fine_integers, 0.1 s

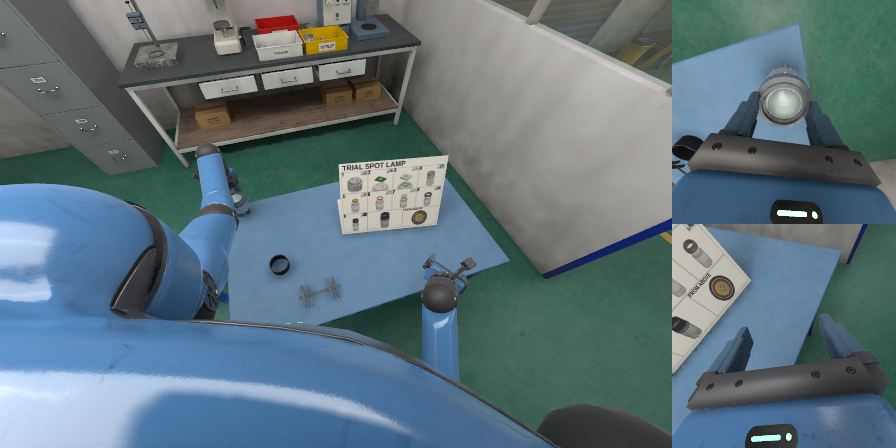R 448 -240 160, 71 -29 -64, -39 -92 -1, 94. L 522 609 112, 0 0 -100, 98 18 0, 65. Base. Camera 89 15 849, 50 17 -85, 31 -95 0
44834,-24027,16002,26540,-5406,12395,9400,52213,60877,11199,-20119,-24096,-67,6464,0,0,0

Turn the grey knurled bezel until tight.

44831,-24049,15869,26539,-5404,12392,9400,52240,60781,9009,-22697,-21797,1,5485,5,12,-1
